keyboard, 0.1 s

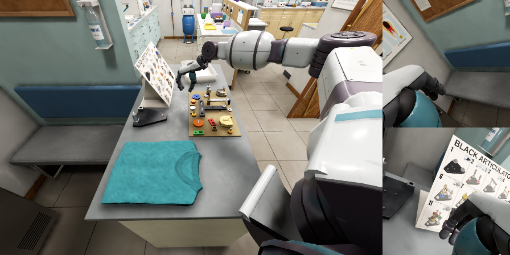R -31 446 765, -8 100 2, -92 -8 38, 31, tips 22 32 154, 34 83 155, 9 83 155. L -562 101 207, 0 100 0, 73 1 -68, 119, tips 22 14 152, 30 -130 154, 6 -130 154. Base. Head -47 45. Camera 568, 0 71 70, 100 0 0

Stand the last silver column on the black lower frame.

R> d20 w15 q3
